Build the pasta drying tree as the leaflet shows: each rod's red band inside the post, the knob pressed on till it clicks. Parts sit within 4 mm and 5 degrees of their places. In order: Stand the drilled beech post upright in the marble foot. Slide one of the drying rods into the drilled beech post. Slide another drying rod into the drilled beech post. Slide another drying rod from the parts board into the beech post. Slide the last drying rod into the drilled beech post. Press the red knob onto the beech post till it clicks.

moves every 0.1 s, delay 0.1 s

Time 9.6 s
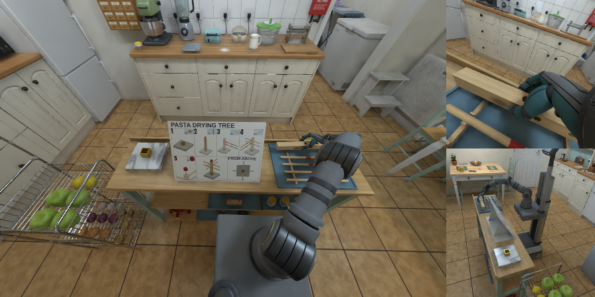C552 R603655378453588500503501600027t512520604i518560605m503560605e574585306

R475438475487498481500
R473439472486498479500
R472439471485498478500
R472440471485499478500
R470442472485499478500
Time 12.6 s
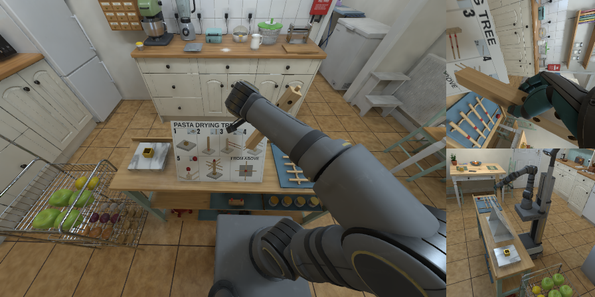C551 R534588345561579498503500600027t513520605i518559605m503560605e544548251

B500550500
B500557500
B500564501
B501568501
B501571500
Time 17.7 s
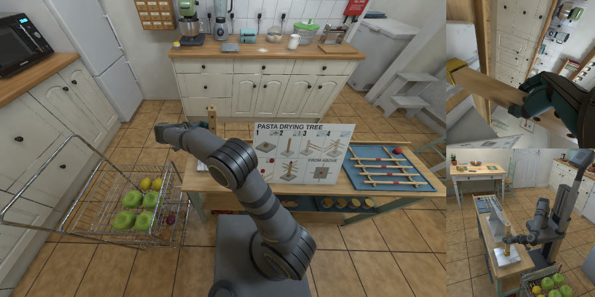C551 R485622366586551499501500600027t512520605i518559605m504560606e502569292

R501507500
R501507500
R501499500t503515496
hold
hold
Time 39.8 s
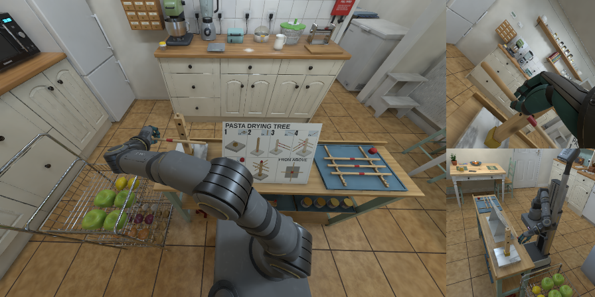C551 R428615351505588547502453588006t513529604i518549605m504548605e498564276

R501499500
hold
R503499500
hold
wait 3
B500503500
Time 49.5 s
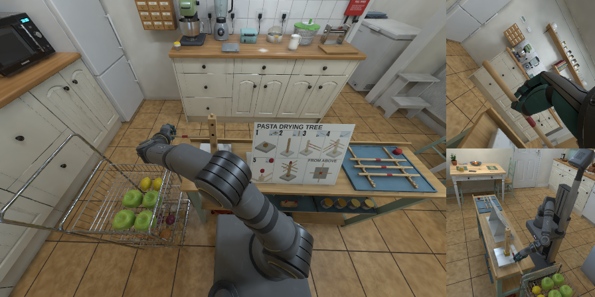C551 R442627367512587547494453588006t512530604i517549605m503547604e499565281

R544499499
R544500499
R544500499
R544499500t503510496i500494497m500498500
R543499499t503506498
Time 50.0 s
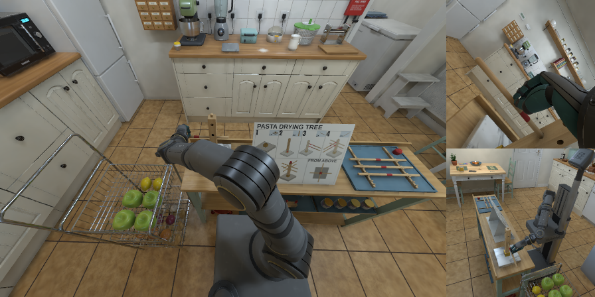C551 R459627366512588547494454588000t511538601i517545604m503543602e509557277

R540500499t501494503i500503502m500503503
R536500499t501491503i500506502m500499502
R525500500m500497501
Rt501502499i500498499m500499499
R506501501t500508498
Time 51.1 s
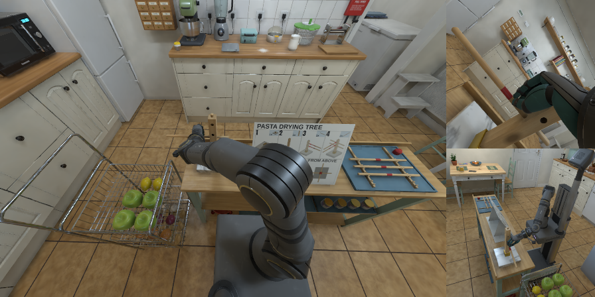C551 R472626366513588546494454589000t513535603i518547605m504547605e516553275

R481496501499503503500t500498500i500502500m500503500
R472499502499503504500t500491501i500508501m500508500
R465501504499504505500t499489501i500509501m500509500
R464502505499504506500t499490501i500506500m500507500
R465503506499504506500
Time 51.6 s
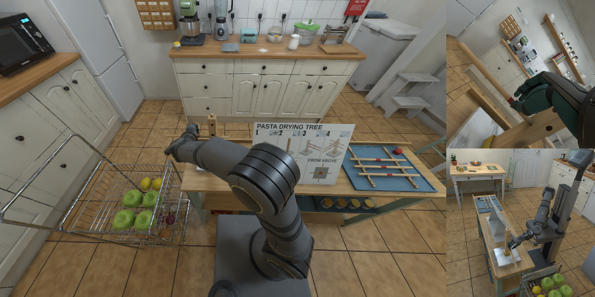C551 R462626366511589544500455589016t513526604i518555605m503555605e510556277

R472506506499503505500i500501500
R482510507
R491510506
R498507505
R500503502
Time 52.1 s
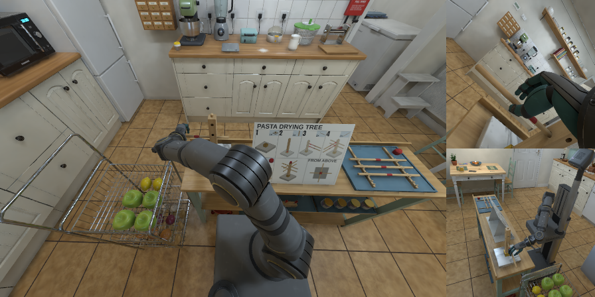C551 R453629368508590543505456590021t512523604i518557605m503557605e505561280

hold
hold
Rt500503500i500498500m501497500
Rt500505500i500495500m501495500
Rt500505500
Rt500505500i500495500m500495500
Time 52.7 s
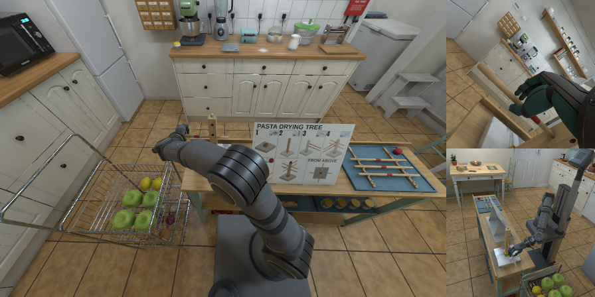C551 R452629369507590543505456590017t513525604i518555605m504554605e504561281

Rt500504500i500495500m500495500
Rt500504500i500495500m500495500
Rt500501500i500499500m500499500
Rt501507497i499497498m500499498
Rt501513495i499493497m500497498
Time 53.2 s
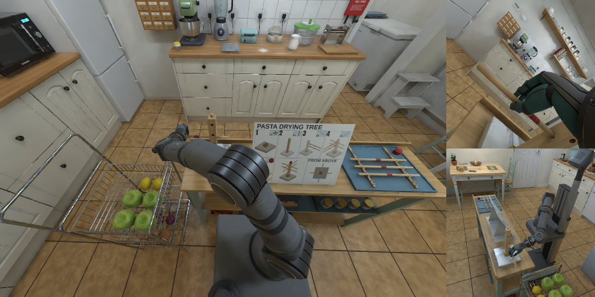C551 R452629369507590543505456590009t513528605i518550606m504550606e504561281

Rt502516494i499491496m500495497
Rt501514495m500495498
R503497499500498502500
R507494496500497504500
R514493495500496505500
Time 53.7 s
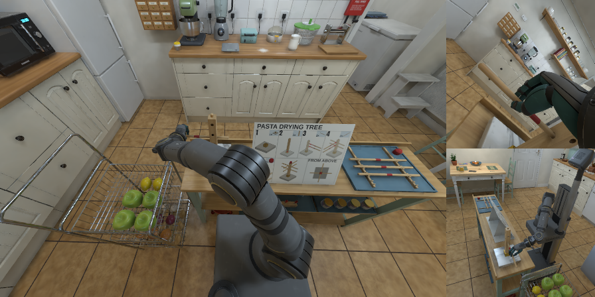C551 R453629368505590543504456590007t512530604i517549605m504550605e505560280

R520495495
R526498497500498502500
R528499498
R531499499
R531499499
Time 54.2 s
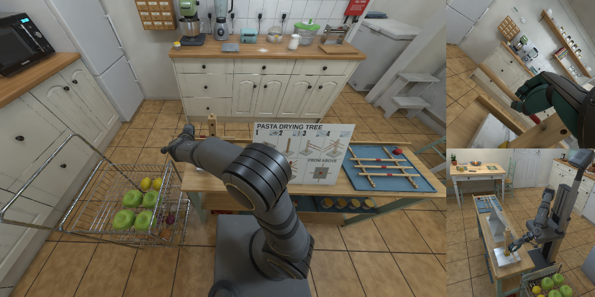C551 R461628367501590544503456590007t512530604i517549605m504550605e511556277

R531499499
R528500499
R521500499
hold
hold
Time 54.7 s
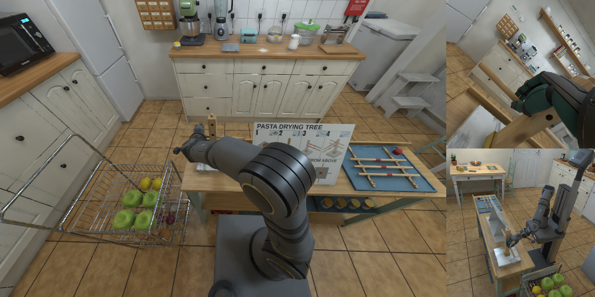C551 R471628366501590544503456590007t512530604i517549605m504550605e517553275

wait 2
Rt501507498i500496499m500498499
Rt501500500i500499500m500499500
Rt500499500i500501500m500501500
Rt500499500i500501500m500502500
Rt500498500i500502500m500503500
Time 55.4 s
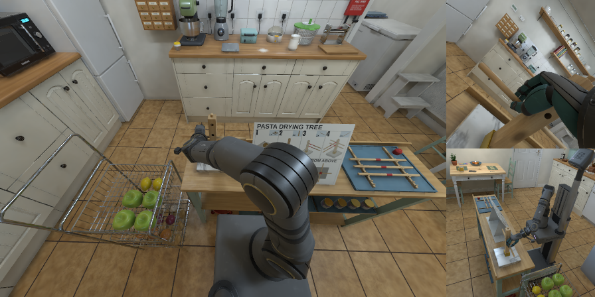C551 R472628366501590544503456590010t513528604i517550605m503551605e517553275

Rt500498500i500503500m500503500
Rt500498500
Rt500498500m500502500
Rt500498500i500501500
Rt500498500i500501500
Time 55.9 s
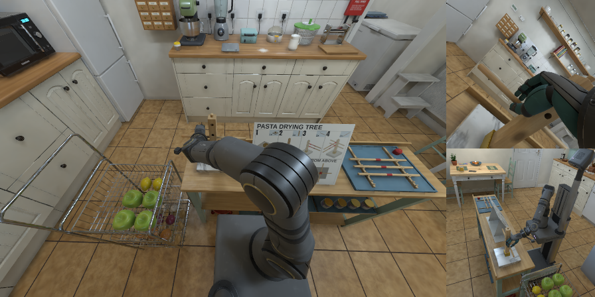C551 R472628366501590544503456590016t512525604i517554605m503554605e517553275

R500493498t500494500i500505500m500505500
R499480492i500506500
R499464492497500500500
R500451497490501500500
R503443507483501501500
R503439515478500501500
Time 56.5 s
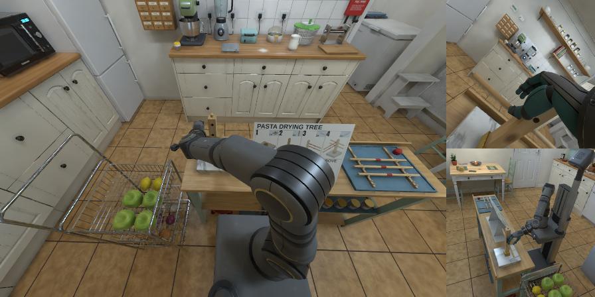C551 R471619364502591541504459591027t512519604i517560605m503559605e522551272

R505438520476499502500
R506439522474499502500
R512443520473498502500
R523448515473498502500
R537455508474498502500
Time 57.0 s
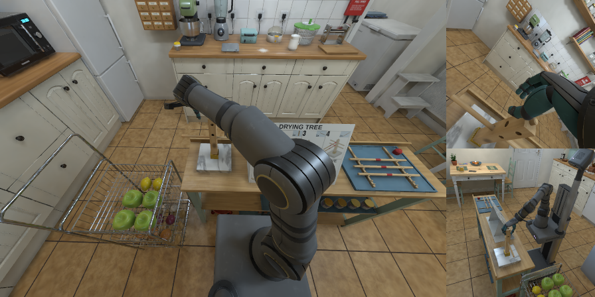C551 R474595371500600510506490599028t512519604i517560605m503559605e522552277

R553462501475498502500
R564471494479498501500
R570479489484499501500
R573486486489500500500
R574491483491500500500
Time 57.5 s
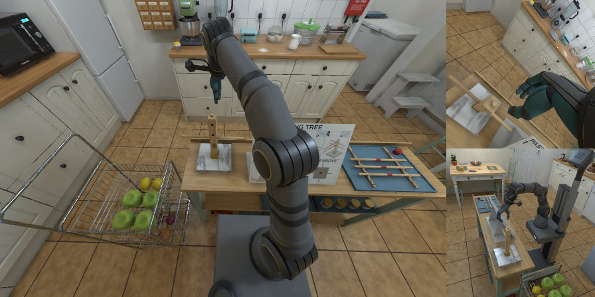C552 R493580370499597478503522597028t512519604i517560605m503559605e525555287

R574495482493500500500
R574497481494500500500
R574500480494500500500
R574501480494500500500
R573503480495500500500
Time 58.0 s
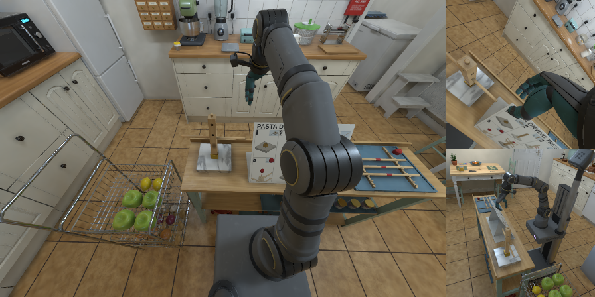C551 R526578362498594467503533594028t512519604i517560605m503559605e535550278

R573504480495500499500
R572505479495500499500
R572506478495500499500
R572506478496500500500
R573506478496500500500
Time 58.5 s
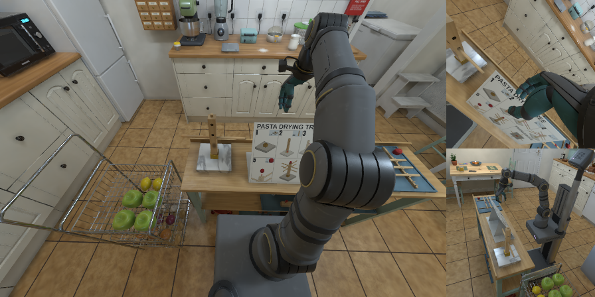C551 R552580354499592461503539592028t512519604i517560605m503559605e539549275

R572507479496500500500
R572509479495500500500
R572512480495500500500
R572515481495500500500
R571518482495500499500
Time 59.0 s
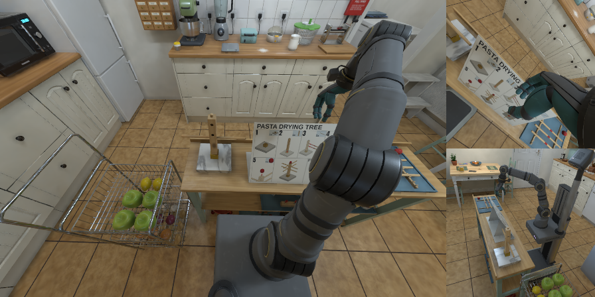C551 R584583345498590456502544590028t512519604i517560605m503559605e547552280

R570522483495500499500
R569527484495500499500
R567531485494500500500
R565535486
R562539488
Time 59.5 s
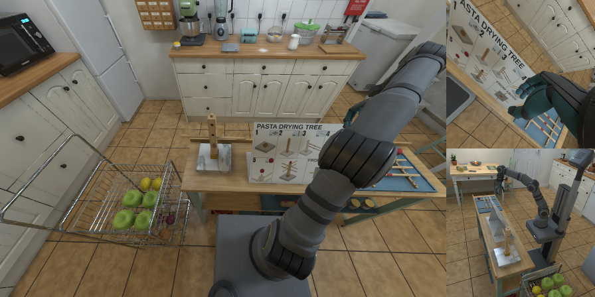C551 R609592339498587450503550587028t512519604i517560605m503559605e557557288

R557542490504500499500
R552543491513500499500
R547544492520500498500
R543546493525500498500
R539550495526500498500e515502486
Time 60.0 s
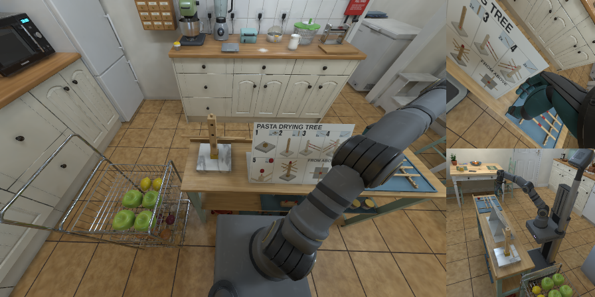C551 R632609335498590457502543590028t512519604i517560605m503559605e569565290

R536553496527500498500e518505487
R533557498527500499500
R531560499527500499500
R528563501527501499500
R524565503526501498500
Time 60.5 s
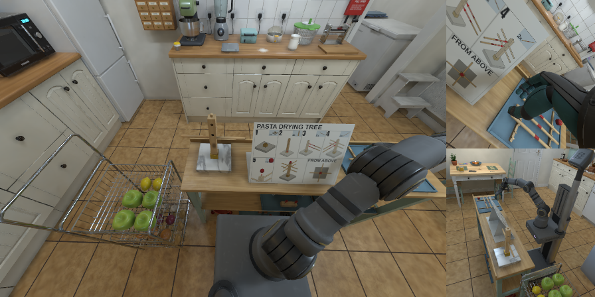C551 R647631334499600492502508600028t512519604i517560605m503559605e578568285

R520562504524501498500
R515554505521501498500
R510540504515500499500
hold
R501509502504500500500
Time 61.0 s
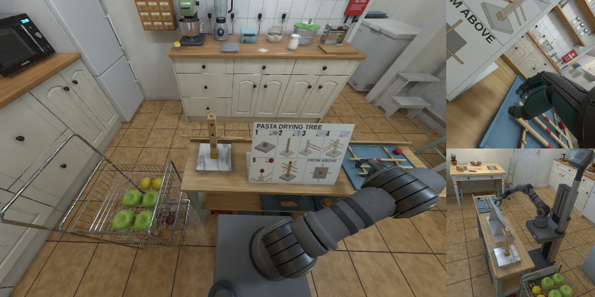C551 R655654336501597523503477597028t512519604i517560605m503559605e590580280

hold
hold
R499500501
B500499500
B500491500
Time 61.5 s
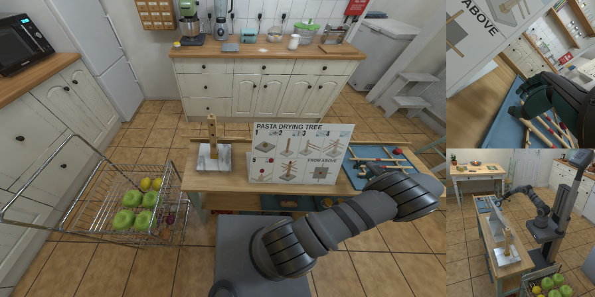C551 R655656337501597526503474597028t512519604i517560605m503559605e591581279

B500477500
B500461500
B500449501
B500444501
B500445501
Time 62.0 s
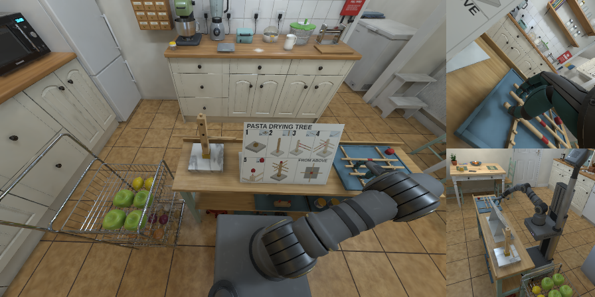C551 R656656337501597526503474597028t512519604i517560605m503559605e592581279

B500452500
B500464500
B500481500
hold
hold
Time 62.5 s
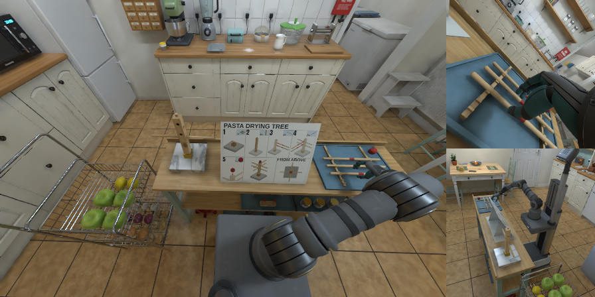C551 R655657337500597526503474597028t512519604i517560605m503559605e590581279

hold
hold
hold
hold
R499509504t500504500i500497500m500496500
